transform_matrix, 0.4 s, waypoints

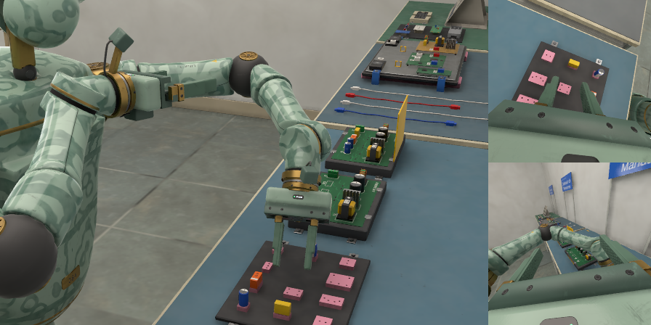R 373 60 1218, 41 91 -6, 91 -40 10, 110. L 572 49 926, 9 -62 -78, -99 -16 0, 42. Base. Camera 827 -923 1541, -31 87 -40, 94 34 1
right matrix: -0.068 0.910 0.409 0.373 0.099 -0.401 0.911 0.060 0.993 0.102 -0.063 1.218; gripper: 0.110
left matrix: 0.125 -0.988 0.095 0.572 -0.769 -0.157 -0.620 0.049 0.627 0.004 -0.779 0.926; gripper: 0.042
base: 0.000 0.000 0.000

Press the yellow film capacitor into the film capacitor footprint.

right matrix: -0.069 0.911 0.408 0.373 0.099 -0.400 0.911 0.060 0.993 0.103 -0.063 1.218
left matrix: 0.001 -1.000 0.007 0.577 -0.773 -0.005 -0.635 -0.007 0.635 -0.005 -0.773 0.911
